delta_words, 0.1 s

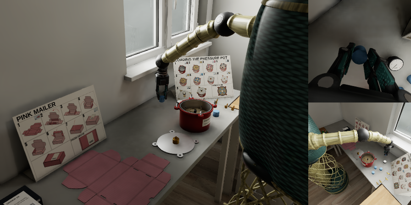R 50 730 1605, 0 100 2, 99 0 13, 33. Base. Camera 810, 0 44 90, 100 0 0

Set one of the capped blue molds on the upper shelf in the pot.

R right 24 up 37 near 27 tipaway 0 close 3 B500500500
